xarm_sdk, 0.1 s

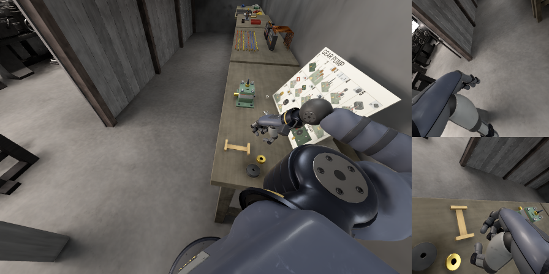R 250 -479 976, 0 1 -100, 100 -8 0, 11, tips 18 29 107, 17 65 108, 6 44 74, -10 40 66, -22 39 60. L 401 400 1093, 0 0 -100, -87 50 0, 96, tips 15 12 123, 21 -106 124, 4 -106 125, -13 -107 122, -28 -104 102. Base. Head -42 48. Camera 109 -52 1418, 50 -45 -74, -67 -74 0
right.set_servo_cartesian([249.5, -478.9, 976.3, 179.9, -0.3, 85.2])
right.set_gripper_position(96)
right.move_thumb(17.9, 28.5, 106.6)
right.move_index(17.5, 64.9, 107.9)
right.move_middle(5.8, 43.8, 74.2)
right.move_ring(-9.8, 39.9, 66.2)
right.move_little(-21.5, 39.0, 59.8)
left.set_servo_cartesian([400.7, 399.6, 1092.7, -179.8, -0.1, -119.8])
left.set_gripper_position(850)
left.move_thumb(15.1, 12.0, 123.1)
left.move_index(21.1, -105.7, 124.2)
left.move_middle(4.0, -106.2, 125.3)
left.move_ring(-12.5, -106.9, 121.5)
left.move_little(-28.1, -104.4, 102.2)
base.move(0.0, 0.0, 0.0)
head.move(-41.9, 48.0)

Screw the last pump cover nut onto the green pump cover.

right.set_servo_cartesian([248.2, -480.3, 976.2, 179.9, -0.3, 85.2])
right.set_gripper_position(97)
right.move_thumb(17.8, 27.9, 106.2)
right.move_index(17.3, 64.8, 107.8)
right.move_middle(5.7, 43.9, 74.4)
right.move_ring(-9.8, 40.0, 66.4)
right.move_little(-20.8, 38.9, 59.2)
left.set_servo_cartesian([400.8, 398.3, 1093.6, -179.8, -0.1, -119.8])
base.move(7.0, -0.2, -3.9)
